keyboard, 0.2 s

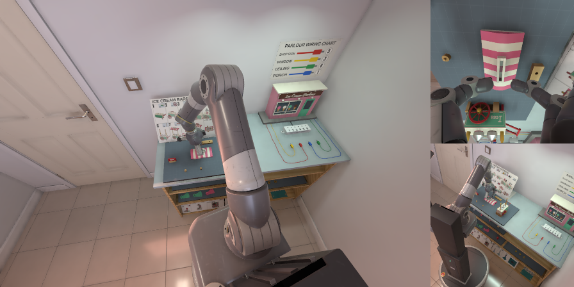R -90 808 602, 21 98 6, -14 -3 99, 28, tips 0 -27 158, 30 124 157, 0 24 160, -30 124 157. Base. Head -21 52. Camera 882, 0 78 62, 100 0 0

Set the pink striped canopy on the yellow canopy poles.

-
